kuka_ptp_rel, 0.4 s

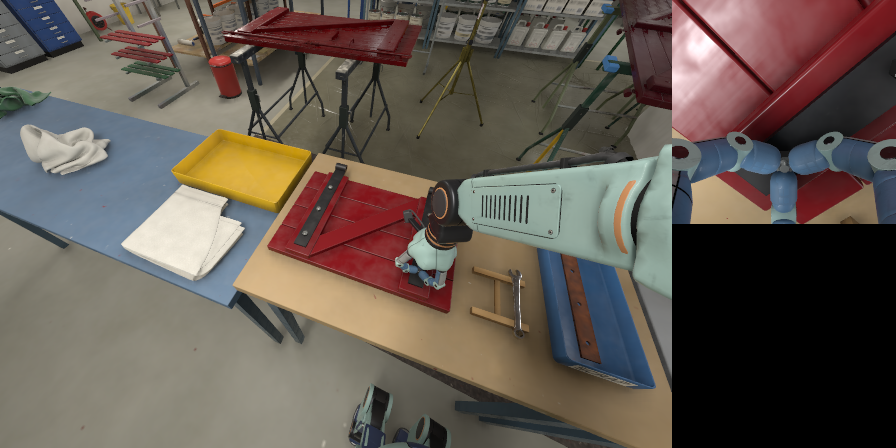R joints -27 11 117 -6 43 98, 347 181 47, -1 0 -100, 40 -92 0, 8, tips 0 -12 132, 10 7 132, -10 6 132. Torso joints 224. Base. Camera 40 244 582, 52 27 -81, 46 -89 0

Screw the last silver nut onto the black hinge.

PTP_REL {A1 -0.15, A2 0.13, A3 0.03, A4 -0.11, A5 -0.16, A6 51.94}
GRIP(0.0)
